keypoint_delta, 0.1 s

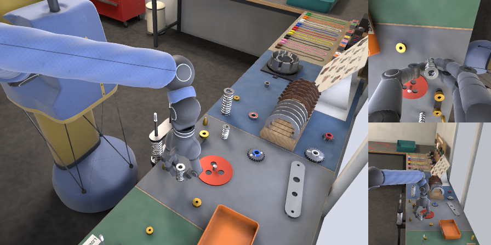R 16 715 538, -1 100 1, -82 -1 57, 17, tips 0 -20 176, 15 20 178, -15 19 178. Base. Camera 782, 2 68 73, 100 -3 0

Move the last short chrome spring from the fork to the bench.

R499517500490499507514500491t500510496i500492497m500492497 B500500500
